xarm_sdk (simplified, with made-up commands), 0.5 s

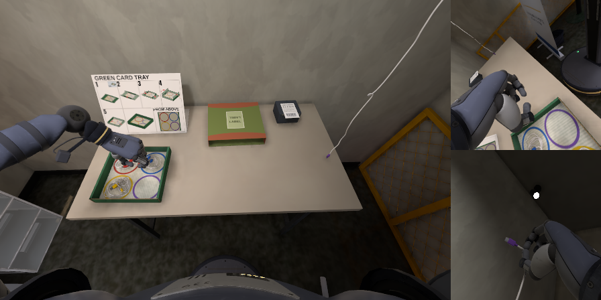R 615 -447 1937, 98 -18 -6, 6 -1 100, 0, tips 18 39 106, 20 52 108, 7 44 65, -10 43 57, -22 42 52. L 446 300 1023, 0 0 -100, 14 99 0, 6, tips 17 -32 106, 18 -62 108, 6 -43 74, -10 -40 66, -21 -39 60. Base. Head 0 54. Camera 123 0 1570, 58 0 -81, 0 -100 0
right.set_servo_cartesian([615.3, -447.4, 1936.8, 93.7, 0.3, 79.9])
right.set_gripper_position(0)
right.move_thumb(17.9, 38.8, 106.3)
right.move_index(19.6, 52.0, 107.9)
right.move_middle(6.7, 44.5, 64.7)
right.move_ring(-10.2, 42.5, 57.4)
right.move_little(-21.7, 41.5, 52.1)
left.set_servo_cartesian([446.1, 300.4, 1023.2, -179.9, -0.2, 171.7])
left.set_gripper_position(50)
left.move_thumb(17.4, -32.0, 106.1)
left.move_index(18.2, -62.0, 107.9)
left.move_middle(6.3, -43.3, 74.5)
left.move_ring(-9.7, -40.1, 66.4)
left.move_little(-21.2, -38.8, 59.8)
base.move(0.0, 0.0, 0.0)
head.move(0.0, 54.3)

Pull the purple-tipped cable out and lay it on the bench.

right.set_servo_cartesian([615.4, -447.2, 1937.1, 93.6, 0.2, 79.9])
right.move_thumb(18.5, 42.8, 104.4)
right.move_index(19.7, 48.8, 106.5)
right.move_middle(6.7, 43.7, 65.3)
right.move_ring(-10.3, 42.8, 57.3)
right.move_little(-21.2, 40.9, 52.4)
left.set_servo_cartesian([446.1, 300.6, 1023.2, -179.9, -0.2, 171.7])
left.set_gripper_position(46)
left.move_thumb(17.4, -31.9, 106.1)
left.move_index(18.3, -62.4, 107.8)
left.move_middle(5.5, -43.4, 74.1)
left.move_ring(-9.8, -40.9, 65.9)
left.move_little(-20.6, -38.8, 59.3)
